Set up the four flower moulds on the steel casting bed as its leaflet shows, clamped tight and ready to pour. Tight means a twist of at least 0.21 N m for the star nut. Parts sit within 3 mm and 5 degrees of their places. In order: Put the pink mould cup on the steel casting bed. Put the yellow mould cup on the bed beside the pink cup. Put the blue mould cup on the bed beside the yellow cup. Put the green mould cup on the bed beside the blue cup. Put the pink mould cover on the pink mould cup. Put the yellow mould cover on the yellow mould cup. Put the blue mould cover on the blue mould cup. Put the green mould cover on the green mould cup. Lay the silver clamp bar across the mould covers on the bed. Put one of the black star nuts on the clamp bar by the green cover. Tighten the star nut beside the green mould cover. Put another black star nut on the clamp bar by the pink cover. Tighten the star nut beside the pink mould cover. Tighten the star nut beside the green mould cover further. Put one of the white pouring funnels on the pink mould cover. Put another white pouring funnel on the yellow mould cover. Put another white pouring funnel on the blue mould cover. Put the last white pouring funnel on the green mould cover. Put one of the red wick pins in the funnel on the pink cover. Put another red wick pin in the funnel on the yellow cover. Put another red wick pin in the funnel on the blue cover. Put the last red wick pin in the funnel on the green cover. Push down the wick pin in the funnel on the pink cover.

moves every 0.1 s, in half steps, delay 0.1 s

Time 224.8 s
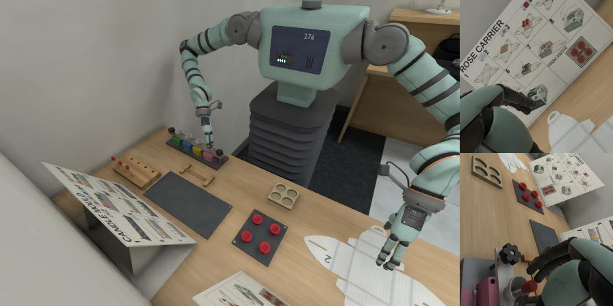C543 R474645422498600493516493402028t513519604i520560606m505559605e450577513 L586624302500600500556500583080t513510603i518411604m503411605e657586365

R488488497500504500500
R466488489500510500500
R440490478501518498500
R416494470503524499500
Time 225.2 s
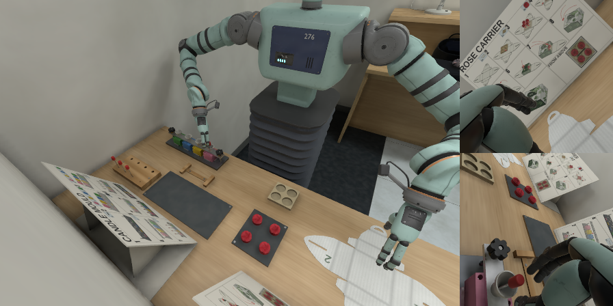C543 R466643419498600493509493401028t513519604i520560606m505559605e448575512 L586624302500600500556500583080t513510603i518411604m503411605e657586365

R403494465503526499500
R399494463501528498500
R398494462501530498500
R398494462503530499500
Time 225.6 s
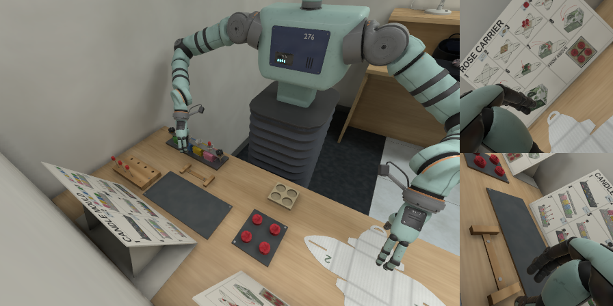C543 R444643411499600496488496401028t513519604i520560606m505559605e444574504 L585624302500600500556500583080t513510603i518411604m503411605e657586365

R398494462502530501500
R399494463502530501500
R399494463502528501500
R398494462502528501500
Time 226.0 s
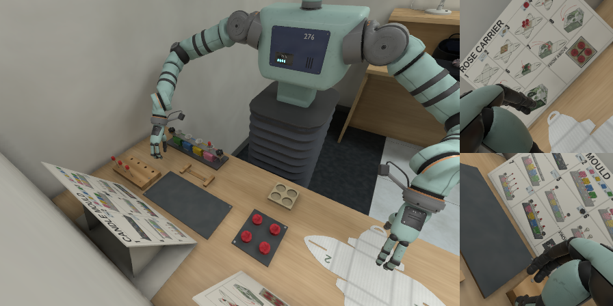C543 R421642402499600498466498406028t513519604i520560606m505559605e442576494 L586624302500600500556500583080t513510603i518411604m503411605e657586365

R399494463503530499500
R403494465502528501500
R409496467502526501500
R429498473502522501500
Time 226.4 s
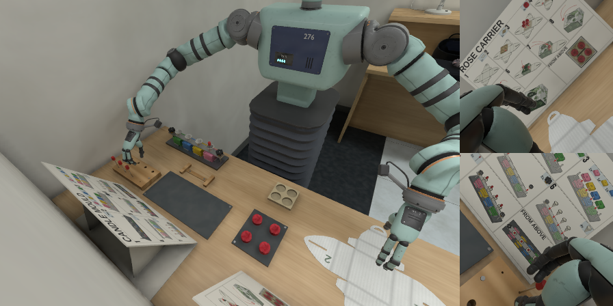C543 R400642394501600500448500415028t513519604i520560606m505559605e441578479 L585624302501600500556500583080t513510603i518411604m503411605e657586365

R455500484501514503500
R477500494499508502500
hold
R500498500
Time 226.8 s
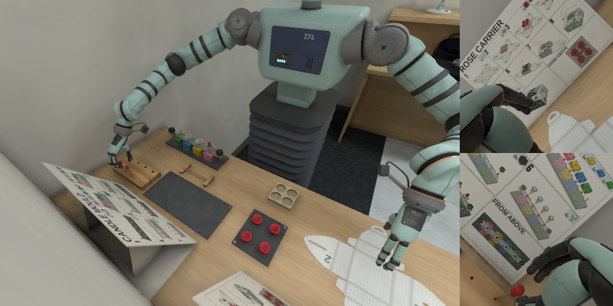C543 R393642392501600500442500419028t513519604i520560606m505559605e441579473 L586624302500600500556500583080t513510603i518411604m503411605e657586365

hold
hold
R502508501
R502518501
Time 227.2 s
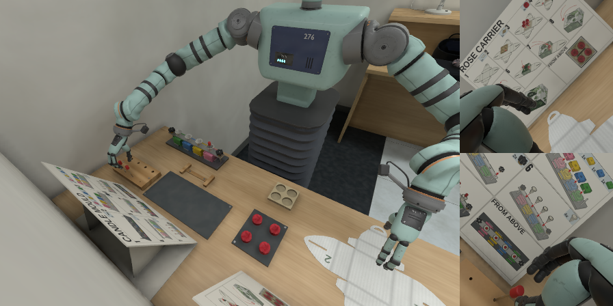C543 R393643391500600500442500419028t513519604i520560606m505559605e442579472 L586624302500600500556500583080t513510603i518411604m503411605e657586365

R501522503
R501520503
R503510502502500501500
R503502502
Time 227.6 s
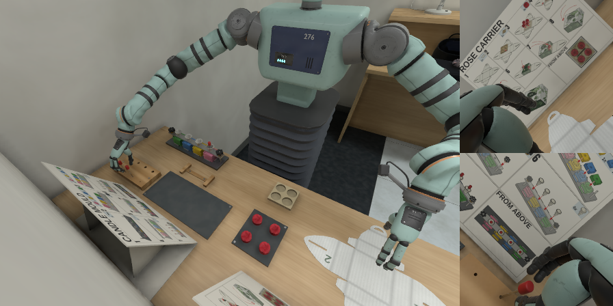C543 R393648391500600500442500419028t513519604i520560606m505559605e443581471 L586624302500600500556500583080t513510603i518411604m503411605e657586365

hold
Rt500503500i500497500m500497500
Rt500509500i500491500m500492500
Rt500503500i500498500m500499500
Rt500507499i500497499m500497499
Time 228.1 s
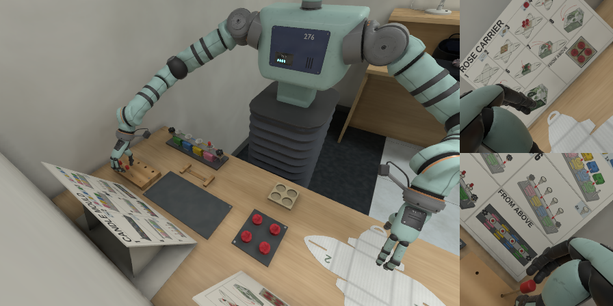C543 R393648392500600501442500419019t513524604i520555606m505555605e443581471 L586624302500600500556500583080t513510603i518411604m503411605e657586365

Rt500503500i500495500m500496500
Rt500503500i500495500
Rt500503500i500495500m500496500
Rt500501500i500498500m500499500
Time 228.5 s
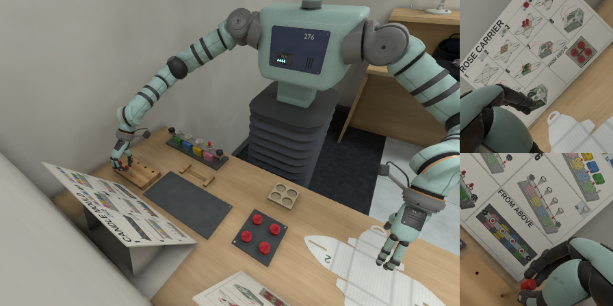C543 R393648392500600500442500419011t513527604i520551606m505551605e443581471 L586624302500600500556500583080t513510603i518411604m503411605e657586365

Rt500505499i500497499m500498499
Rt501509497i499495498m500496498
R502494501t500505499i500497499m500498499
R502486501
